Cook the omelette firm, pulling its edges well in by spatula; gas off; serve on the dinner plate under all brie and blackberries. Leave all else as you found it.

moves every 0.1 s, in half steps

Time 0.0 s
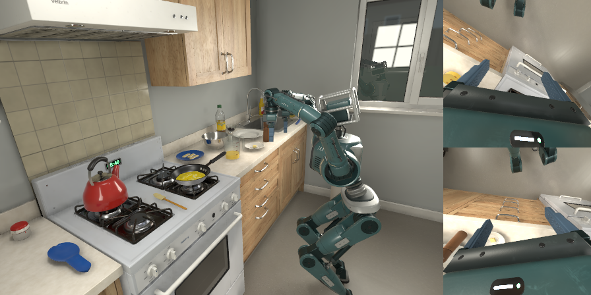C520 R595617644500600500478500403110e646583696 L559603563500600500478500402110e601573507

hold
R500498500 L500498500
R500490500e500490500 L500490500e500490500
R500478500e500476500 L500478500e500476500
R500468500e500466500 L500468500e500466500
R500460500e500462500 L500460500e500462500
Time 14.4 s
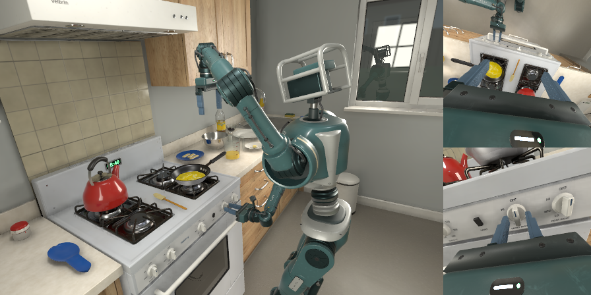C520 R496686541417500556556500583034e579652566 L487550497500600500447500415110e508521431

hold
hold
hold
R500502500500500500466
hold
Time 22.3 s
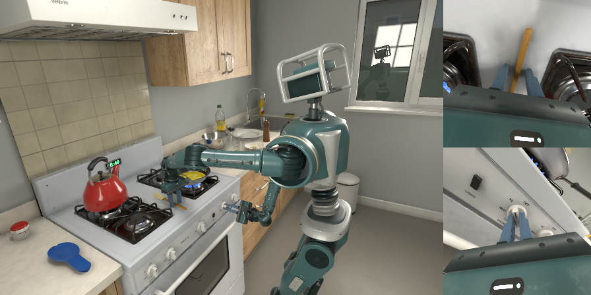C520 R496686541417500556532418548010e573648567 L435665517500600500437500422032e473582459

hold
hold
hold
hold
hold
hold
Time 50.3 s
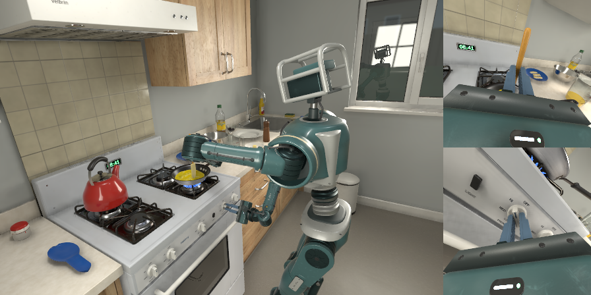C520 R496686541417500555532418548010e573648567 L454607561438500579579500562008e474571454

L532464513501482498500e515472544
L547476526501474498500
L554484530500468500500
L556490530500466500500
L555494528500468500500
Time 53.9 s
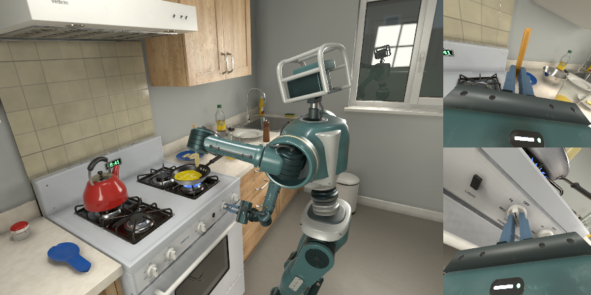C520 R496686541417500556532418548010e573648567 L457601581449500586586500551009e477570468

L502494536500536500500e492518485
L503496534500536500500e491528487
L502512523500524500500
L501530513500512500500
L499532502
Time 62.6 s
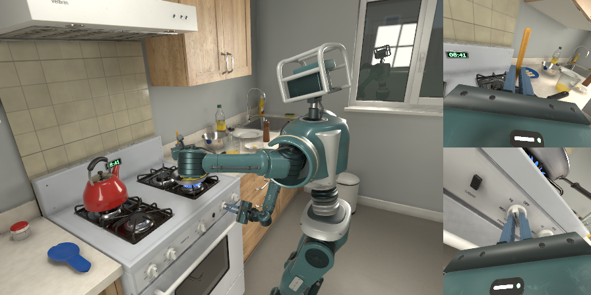C520 R496686541417500555532418548010e573648567 L441600548464499593593499536009e473576427

L496530484498512501500
L502532501
L505528512502502501500
L506528516
L508524517
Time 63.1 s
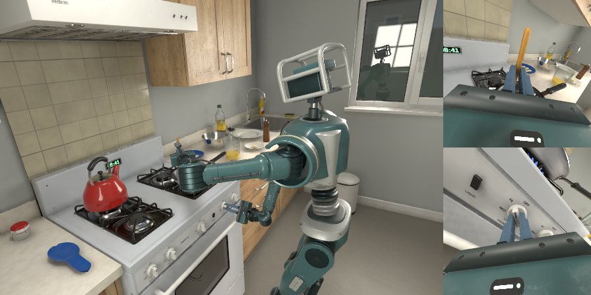C520 R496686541417500555532418548010e573648567 L442608548469500595595499531009e473585427

L508518515
L508514515
L507508519
L507504521e495492524
L510502524
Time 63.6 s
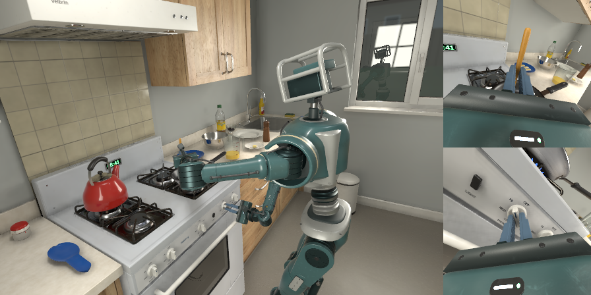C520 R496686541417500555532418548010e573647567 L444611553469500595595500531009e472585432

L510500524
L511502522
L509500521
L510500524
L509500521
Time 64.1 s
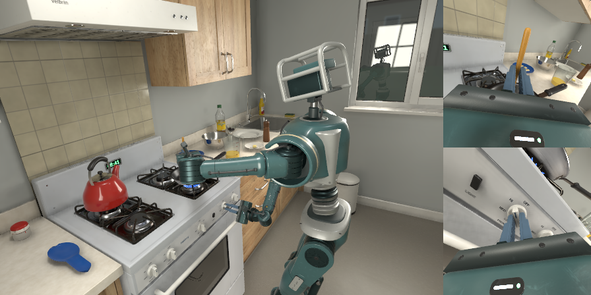C520 R496686541417500555532418548010e573647567 L446611559469500595595500531009e472584438

L506500514
hold
hold
hold
L499480496
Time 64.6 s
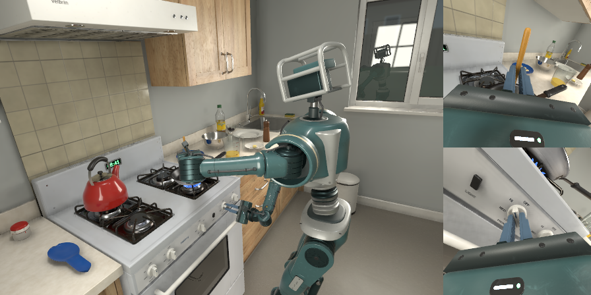C520 R496686541417500555532418548010e573647567 L447611561469500595595500531009e471584439

L502462492500498500500
L514454487500492500500
L529464479500482500500e507440498
L541474472502474501500e509440507
L550484468500468500500
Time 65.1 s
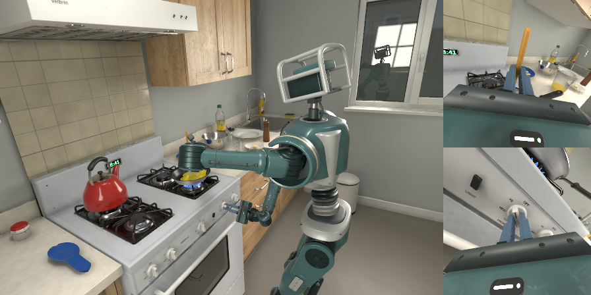C520 R496686541417500555532418548010e573648567 L451603557460500592592500540009e473572438

L553488467500466500500
L550496468500468500500
L536510477500478500500
L518524488
L502530501
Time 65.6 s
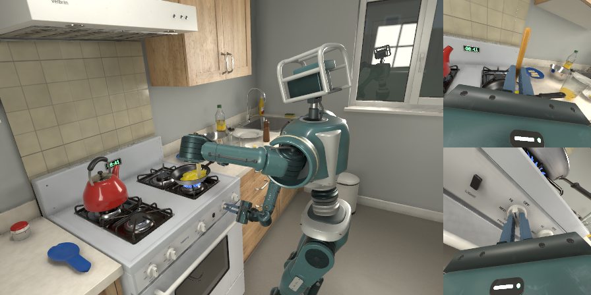C520 R496686541417500555532418548010e573648567 L463603549439500579579500561009e473569443

L493528510
L489526516
L492524514e499508518
L490518512500498500500
L490514514
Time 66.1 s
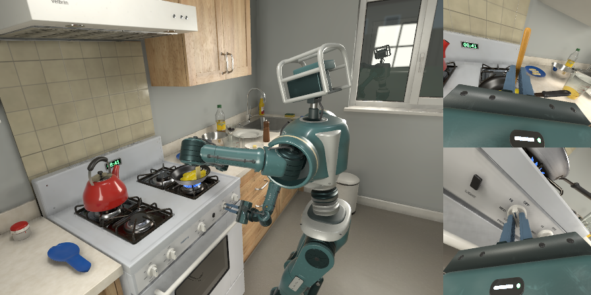C520 R496686541417500555532418548010e573648567 L461610552438500579579500562009e473573448

L489510516
L487504517
L485500517
L484500518
L486500519
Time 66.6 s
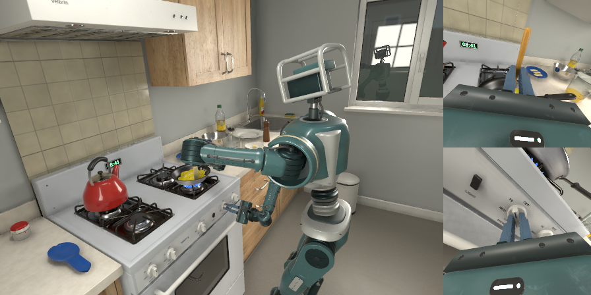C520 R496686541417500555532418548010e573648567 L457611557438500579579500562009e473574451

L486500519
L486500519
L487496517
L493482509
L502464501
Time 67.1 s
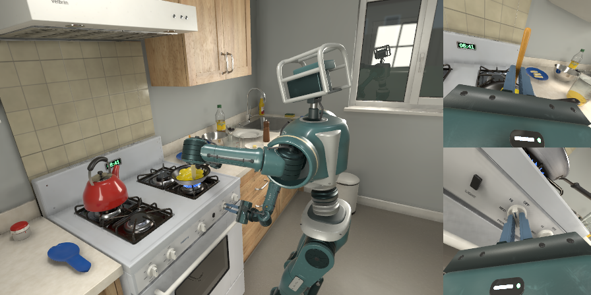C520 R496686541417500555532418548010e573648567 L454610561438500579579500562009e473574454

L519460505501492498500
L534464514501482498500e513474543
L547476524500474500500e521480574
L552484529500468500500
L556490530500466500500
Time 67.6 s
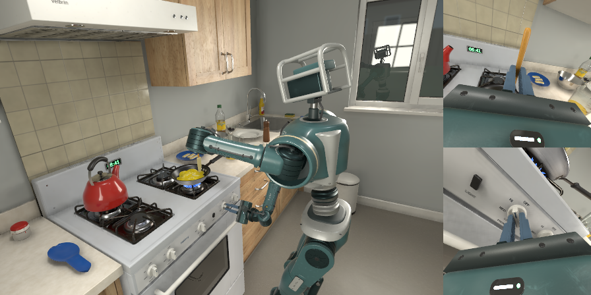C520 R496686541417500556532418548010e573648567 L463601565425500566566500575009e477569467

L555496528500468500500
L539510517500478500500
L521524508
L498528499502498501500
L486528498
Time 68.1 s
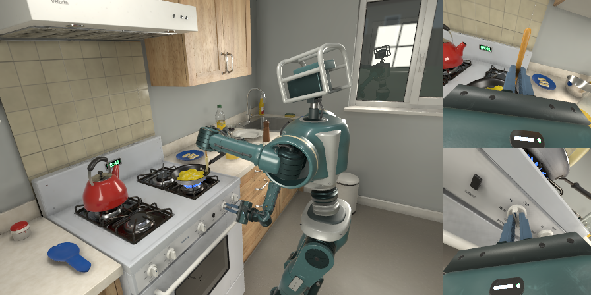C520 R496686541417500556532418548010e573648567 L471604570415499553553500585009e483574482

L484530498
L484524498
L484520498
L484514498
L480510497
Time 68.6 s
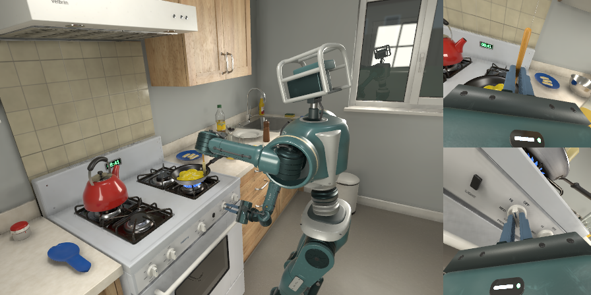C520 R496686541417500556532418548010e573648567 L467611569415499553553500585009e482577481

L478504498
L476502497
L476500495
L476500497
L476498497
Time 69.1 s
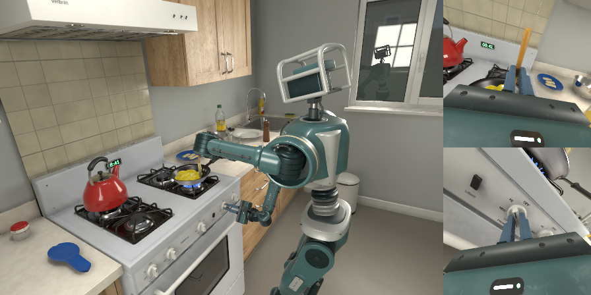C520 R496686541417500556532418548010e573648567 L460611568415500553553500585009e480577478

L474498497
L476498495
L486500498
hold
hold
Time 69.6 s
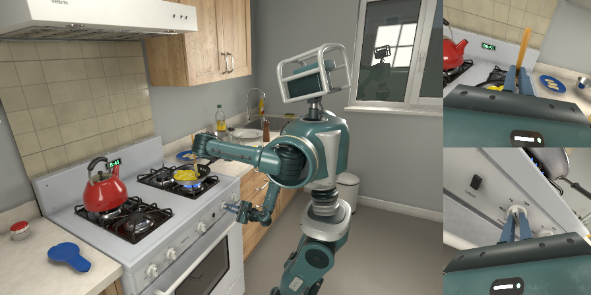C520 R496686541417500556532418548010e573648567 L456611567415500553553500585009e479577476

hold
L504480501e502478499
L507460504500502500500
L508458515500512500500
L506470524500524500500
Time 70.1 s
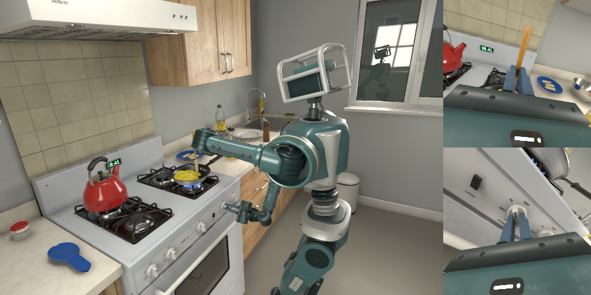C520 R496686541417500556532418548010e573648567 L457605569417500556556500583009e480573475

L502480532499532502500
L500488537499536502500
L502492538500538500500
L502492536500538500500
L502492536500538500500
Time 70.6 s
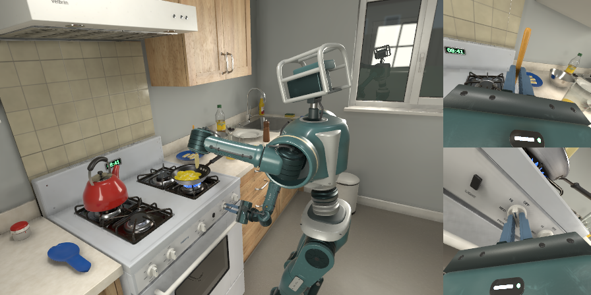C520 R496686541417500556532418548010e573648567 L457602578440500580580500560009e477571468

L502494536500536500500
L504494537500536500500
L501496534500536500500
L501514525500524500500
L503530513499512502500
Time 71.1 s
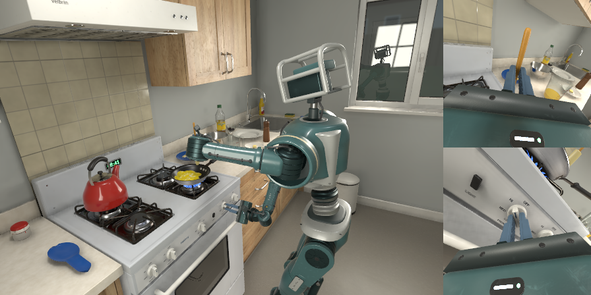C520 R496686541417500556532418548010e573648567 L458602587467500594594500533009e475577465

L502532501
L495526488500502500500
L494530486
L494526486e496516491
L494520484
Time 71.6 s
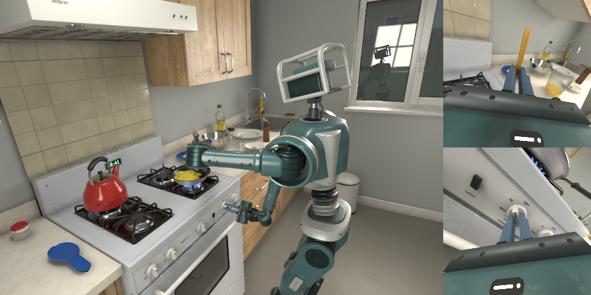C520 R496686541417500556532418548010e573648567 L457609585469500595595500531009e474583463

L494514484
L492506483
L493504481
L491502479
L490502476
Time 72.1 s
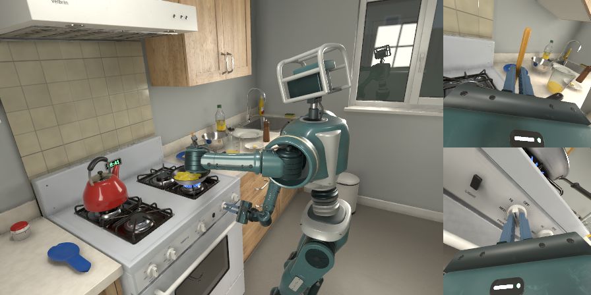C520 R496686541417500555532418548010e573648567 L455611580469500595595500531009e473585458

L490500476
L490500476
L489500478
L489500478
hold
